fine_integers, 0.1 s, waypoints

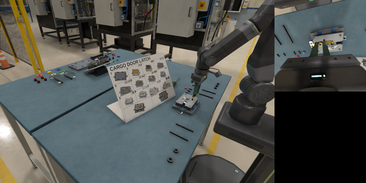R 322 63 97, 1 -1 -100, 8 100 -1, 15. Base. Camera 141 887 553, 51 -69 -52, -80 -60 2
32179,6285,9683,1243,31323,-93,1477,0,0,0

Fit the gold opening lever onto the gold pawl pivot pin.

31530,7801,8883,150,31407,1,0,17,-15,3
